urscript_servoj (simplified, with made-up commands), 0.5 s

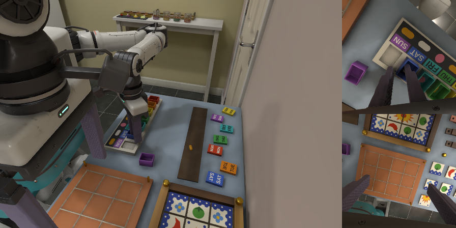R joints 123 52 -83 119 -55 108 -107, 318 -209 224, 0 0 -100, 0 -100 0, 128. L joints 90 34 -85 131 -87 94 136, 302 100 31, 0 0 -100, -63 78 0, 24. Torso joints 242. Base. Camera 474 -357 504, -9 78 -62, 99 14 3
right: servoj([2.1382, 0.9124, -1.4414, 2.0723, -0.9629, 1.8829, -1.8599])
right: rq_move(0)
left: servoj([1.5669, 0.5971, -1.4799, 2.2845, -1.5166, 1.6436, 2.3707])
left: rq_move(206)
set_torso([0.242])
set_base([0.000, 0.000, 0.0000])

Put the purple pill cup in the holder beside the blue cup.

left: servoj([1.5831, 0.5921, -1.4397, 2.2933, -1.4748, 1.6621, 2.0987])
set_base([0.000, 0.000, 0.0001])
